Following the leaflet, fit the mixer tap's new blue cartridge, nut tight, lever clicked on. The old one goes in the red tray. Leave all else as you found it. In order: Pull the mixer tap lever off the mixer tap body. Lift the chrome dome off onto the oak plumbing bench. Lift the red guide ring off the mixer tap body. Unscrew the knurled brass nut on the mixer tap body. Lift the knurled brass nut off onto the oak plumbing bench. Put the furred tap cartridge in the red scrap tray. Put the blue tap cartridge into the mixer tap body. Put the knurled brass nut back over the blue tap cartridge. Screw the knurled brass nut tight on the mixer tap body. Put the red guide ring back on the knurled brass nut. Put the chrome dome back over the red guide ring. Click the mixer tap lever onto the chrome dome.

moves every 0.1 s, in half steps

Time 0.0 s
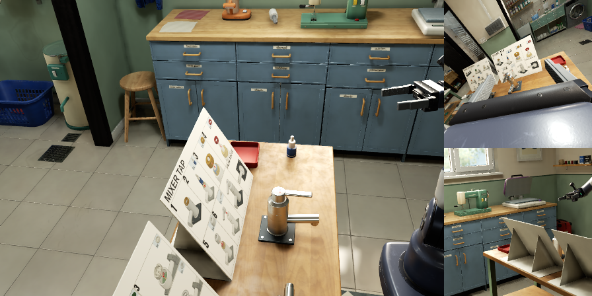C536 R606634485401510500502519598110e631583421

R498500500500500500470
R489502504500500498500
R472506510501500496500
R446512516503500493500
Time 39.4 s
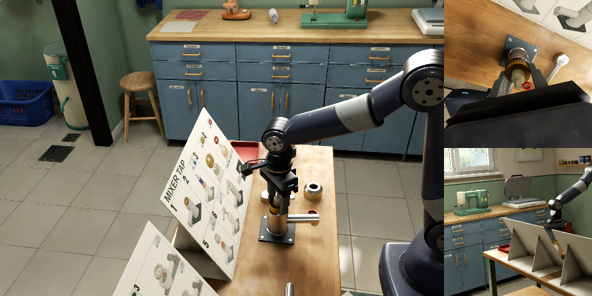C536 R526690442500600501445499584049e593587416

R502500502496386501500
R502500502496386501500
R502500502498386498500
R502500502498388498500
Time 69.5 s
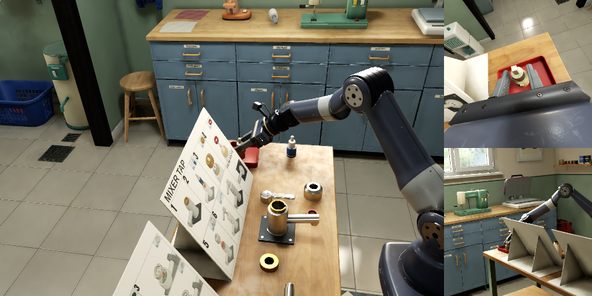C536 R500701532423561516520500598042e584616465

hold
hold
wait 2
R502482500
R502462500
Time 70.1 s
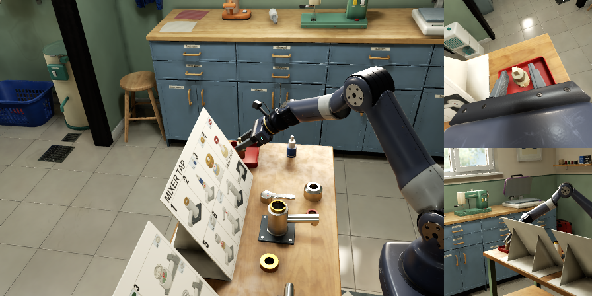C536 R500700532423561515520500598044e584616465

R502434500
R506418499
R520430496500494500500
R536448496500484500500
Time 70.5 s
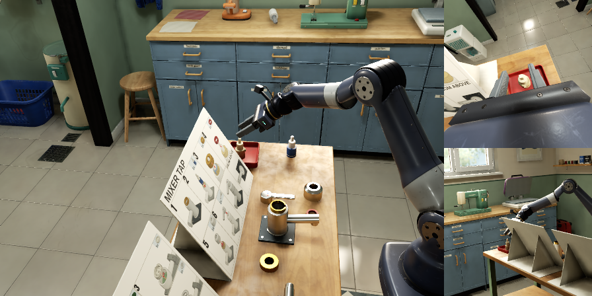C536 R503684532422561513517500599044e588609460

R559472498500476500500
R577486498500468500500
R585496496500464500500
R587500496500464500500
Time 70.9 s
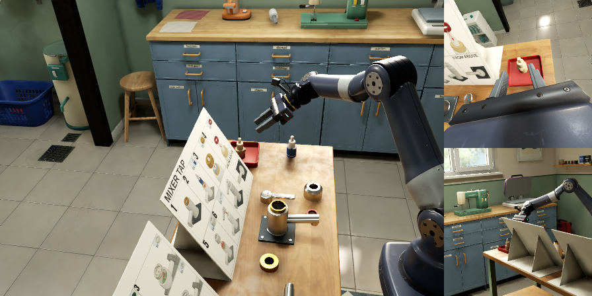C536 R519681532421562495493500600044e596609464

R587498496500464498500
R589500495500464498500
R589500495500464500500
R585500496500464500500
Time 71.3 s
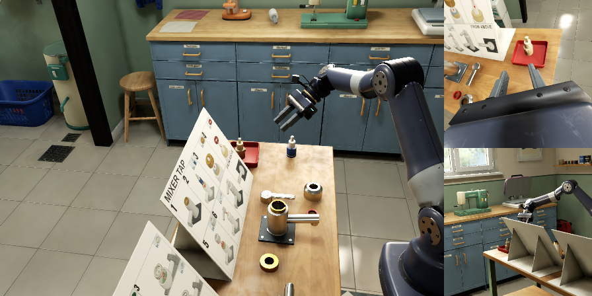C536 R538681531426562475467500595044e603612470

R571510497500470498500
R553520497500478498500
R530524496500488500500
R514524497500494500500
